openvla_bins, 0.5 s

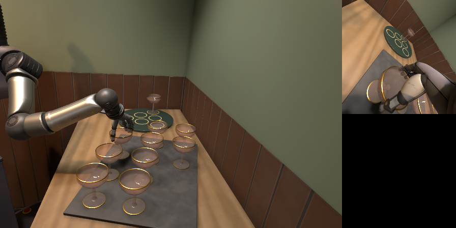R -200 79 871, -9 92 37, 37 -32 87, 81, tips 13 -11 102, 18 88 105, 3 84 105, -11 81 102. Base. Camera 525, 8 -92 -37

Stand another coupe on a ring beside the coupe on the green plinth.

133 82 201 130 99 119 223 128 128 128 128 128 128 128 128 128 128 124 129 128 128 128
